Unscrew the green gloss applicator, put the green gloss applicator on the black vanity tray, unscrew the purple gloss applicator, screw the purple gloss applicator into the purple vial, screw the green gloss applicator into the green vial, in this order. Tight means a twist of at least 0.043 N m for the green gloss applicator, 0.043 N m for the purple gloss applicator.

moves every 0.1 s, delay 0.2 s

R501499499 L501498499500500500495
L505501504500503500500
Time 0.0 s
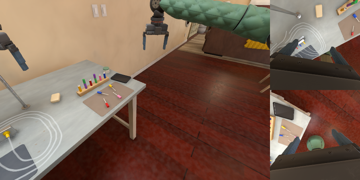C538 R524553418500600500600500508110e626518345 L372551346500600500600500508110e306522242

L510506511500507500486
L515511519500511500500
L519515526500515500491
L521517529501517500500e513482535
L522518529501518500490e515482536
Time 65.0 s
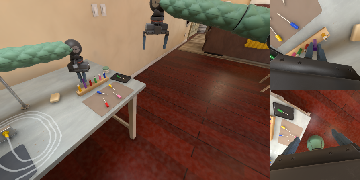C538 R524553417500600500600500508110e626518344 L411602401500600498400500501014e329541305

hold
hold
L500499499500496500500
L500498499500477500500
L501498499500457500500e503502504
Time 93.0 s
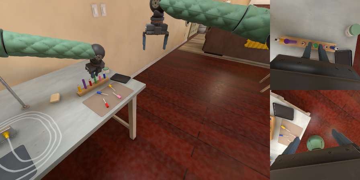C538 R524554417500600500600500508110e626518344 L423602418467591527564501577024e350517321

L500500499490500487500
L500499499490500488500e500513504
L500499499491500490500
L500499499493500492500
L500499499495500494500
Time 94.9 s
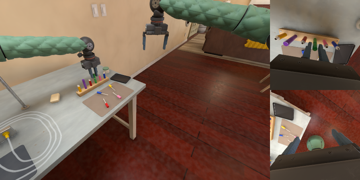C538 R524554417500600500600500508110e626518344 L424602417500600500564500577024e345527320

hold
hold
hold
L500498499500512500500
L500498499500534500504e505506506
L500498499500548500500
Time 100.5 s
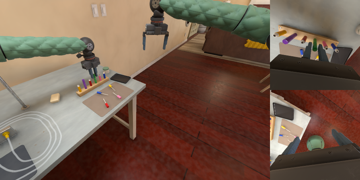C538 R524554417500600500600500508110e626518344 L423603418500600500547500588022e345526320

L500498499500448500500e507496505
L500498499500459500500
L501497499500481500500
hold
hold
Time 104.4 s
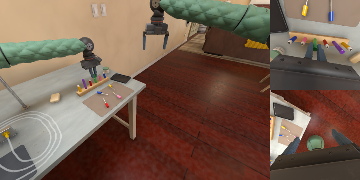C538 R524553417500600500600500508110e626518344 L423603418500600500425500434014e343536320

L500498498500553500500
L500498498499553500500e506508507
L500498498499542500510
L500498498500518500508
hold
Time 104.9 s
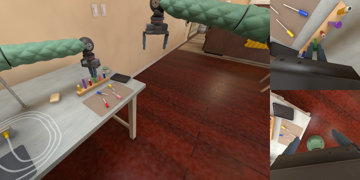C538 R524553417500600500600500508110e626518344 L423603417500600500404500529014e342539320

hold
L501499500500488500500e507502507
L501499500500468500500
L501498499500454500500e506500506
L500499499500449500500
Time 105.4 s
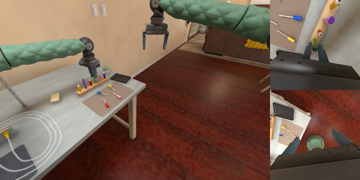C538 R524553417500600500600500508110e626518344 L423603418500600500407500537022e342539320

L500498499500450500500e506498505
L500499498500449500500
L501497499500448500500e506498505
L500499499500450500500
L500498499500450500500
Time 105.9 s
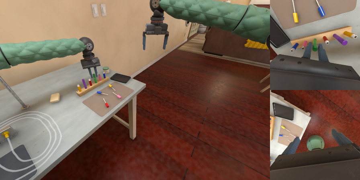C538 R524553417500600500600500508110e626518344 L423603417501600500415500448022e342537320

L500498499500449500500e506500506
L501498499500450500500
L501498499500449500500e507497506
L500499499500448500500
L500498499500450500500e507500507
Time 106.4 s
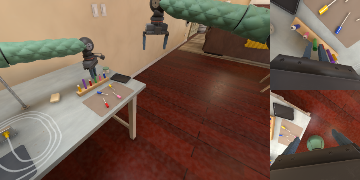C538 R524553417500600500600500508110e626518344 L423603418501600500494500400022e343535319

L500498499500449500500
L500498499500449500500e507497506
L500499499500462500500
L501498499500481500500
hold
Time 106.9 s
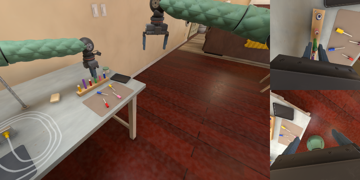C538 R524553417500600500600500508110e626518344 L423603417500600500580500440022e343532319

hold
L500498499500501500485
hold
hold
hold
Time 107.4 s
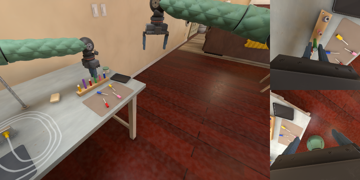C538 R524553417500600500600500508110e626518344 L423603417500600500589500454021e343531319

L500499499500503500500
L500499499500521500500
L500499499500539500500e505509507
L500499499500547500500
L501499499501550500500e505507506
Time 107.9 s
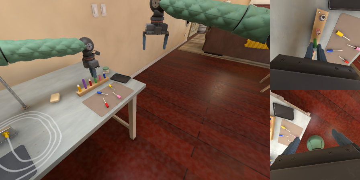C538 R524553417500600500600500508110e626518344 L423603418500600500576500435014e343532319

L501499499501549500500
L501499499500549500500e505507506
L501499499500550500500
L501499499500549500500
L500499499500549500500e504508505
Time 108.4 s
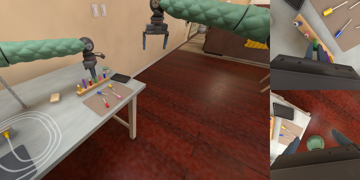C538 R524553417500600500600500508110e626518344 L423603418500600500492500400014e343534320

L501499499500549499500
L501499499500549500500e505508506
L501499499500548500500
L500499499500546499500e504507505
L500499499500543499500
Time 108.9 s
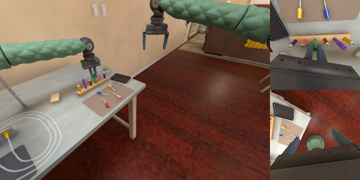C538 R524553417500600500600500508110e626518344 L423603418500600500415500447014e343537320

L500499498500538500500e505504505
L500499499500534500500
L500498499500529500500
L500498499500524500500
L500498499501519500500
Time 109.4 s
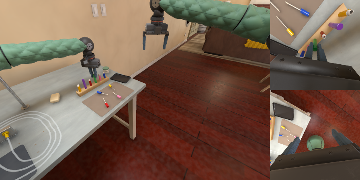C538 R524553417500600500600500508110e626518344 L423603418500600499402500518015e342538320

L500498499500514500500
L500498499500508500500
hold
hold
L500499499500500500514
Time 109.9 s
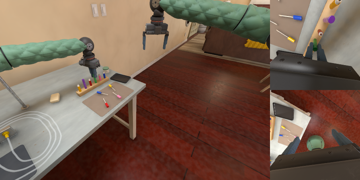C538 R524553417500600500600500508110e626518344 L423603418500600499410500543014e342539320

hold
hold
hold
L501496499
L501487499e506495505
L501476498500500500504e506490504
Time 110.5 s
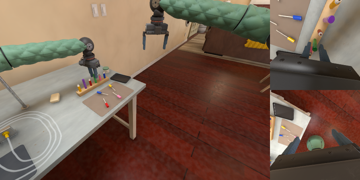C538 R524553417500600500600500508110e626518344 L423603418500600499410500543028e342539320

L501468496e505490503
L502465493500500500514e504490502
L504462488e502489500
L506462483500500500510e502487499
L507466483
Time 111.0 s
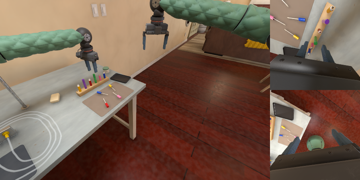C538 R524553417500600500600500508110e626518344 L424588416500600500410500543046e342533319

L505472486500500500504
L504480490
L502486493
L501493496
hold
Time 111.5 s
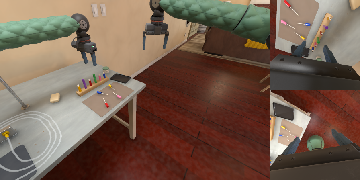C538 R524553417500600500600500508110e626518344 L427574409500600500410500543060e340527316

hold
hold
hold
hold
hold
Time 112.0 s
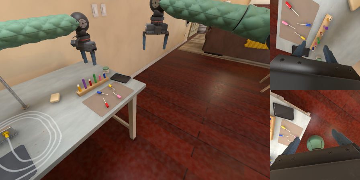C538 R524553417500600500600500508110e626518344 L427573408500600500410500543060e340526315

hold
hold
hold
hold
hold
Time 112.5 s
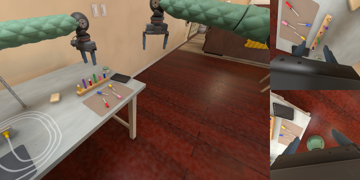C538 R524553417500600500600500508110e626518344 L427573408500600500410500543060e340526315

done
